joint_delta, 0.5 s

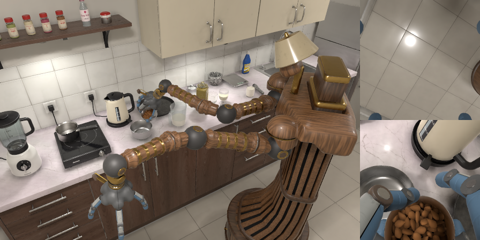R joints -56 98 84 79 -84 -59 90, 940 -43 171, 64 -8 -77, -36 -91 -21, 74, tips 0 -14 179, 44 0 186, 5 79 186, -79 -6 185. L joints 20 107 86 43 -91 -103 57, 715 765 226, 13 -4 -99, 50 -86 10, 195, tips 0 110 179, 110 0 179, 0 -110 179, -110 0 179. Torso joints 199. Camera 267 1360 1174, 23 -78 -58, -96 -27 -2

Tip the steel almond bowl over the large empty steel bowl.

R500500499499498499501485i500500500m491486501r514509500
